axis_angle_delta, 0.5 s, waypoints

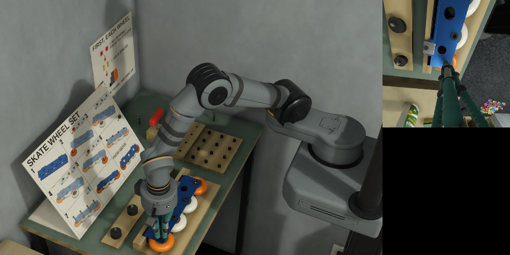R 451 310 67, 0 0 -100, -55 -83 1, 8. Base. Camera -27 1135 1304, 32 -68 -66, -90 -43 1

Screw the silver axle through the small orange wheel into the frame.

position: 0.0 0.1 0.0; rotation: 0.00 -0.01 -1.00 63.5; gripper: 0.0
base: 0.0 0.0 0.0
